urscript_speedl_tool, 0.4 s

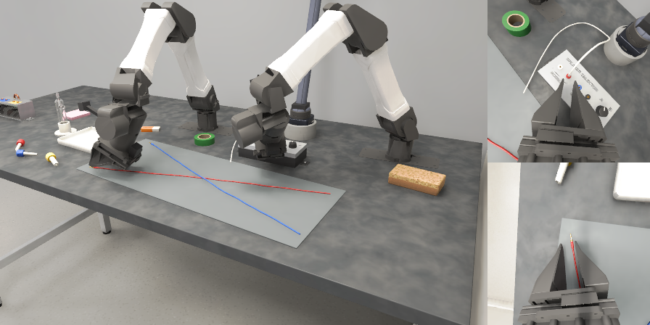R -397 417 934, -51 85 13, 26 1 97, 22. L 39 371 988, -11 69 72, 99 -1 15, 18. Camera 445, -1 42 91, 100 2 0

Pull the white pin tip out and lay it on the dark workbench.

speedl(in_tool([-0.010, 0.005, 0.025, -0.01, -0.01, 0.00]), a=5) # right
rq_move(180) # right
speedl(in_tool([0.002, 0.003, 0.055, 0.00, 0.01, 0.00]), a=5) # left
rq_move(195) # left
